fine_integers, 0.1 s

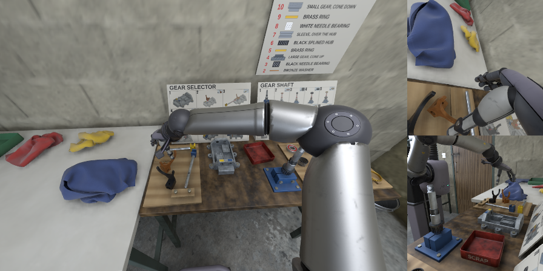R 486 120 145, 6 6 -100, 65 75 8, 81, tips 13 -10 103, 18 89 104, 3 90 105, -11 90 102. Base. Camera 135 -7 520, 74 -6 -66, -7 -100 0
48566,11956,14523,10900,29116,1227,8060,1254,-1038,10328,1774,8899,10427,331,8962,10528,-1054,8991,10218,0,0,0

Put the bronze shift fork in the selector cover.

48532,11901,14070,10899,29122,1223,8060,1254,-738,10428,1774,8599,10527,331,8662,10528,-1054,8691,10218,-12,8,0
